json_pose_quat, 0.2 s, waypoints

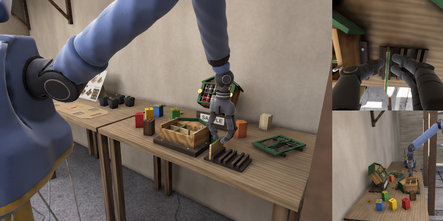R 284 -811 86, 0 0 -100, -53 -85 0, 17, tips 0 -20 177, 15 19 178, -15 19 178. Base. Camera -648 -688 480, 95 12 -28, 13 -99 -1
{"arm": {"position": [0.284, -0.811, 0.086], "rotation": [0.001, -0.961, 0.278, -0.001], "gripper": 0.017, "thumb": [0.000, -0.020, 0.177], "index": [0.015, 0.019, 0.178], "middle": [-0.015, 0.019, 0.178]}, "base": [0.000, 0.000, 0.000]}

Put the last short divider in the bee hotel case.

{"arm": {"position": [0.284, -0.810, 0.081], "rotation": [0.001, -0.961, 0.278, 0.000], "gripper": 0.006, "thumb": [0.000, -0.014, 0.177], "index": [0.015, 0.013, 0.178], "middle": [-0.015, 0.015, 0.178]}, "base": [0.000, 0.000, -0.001]}
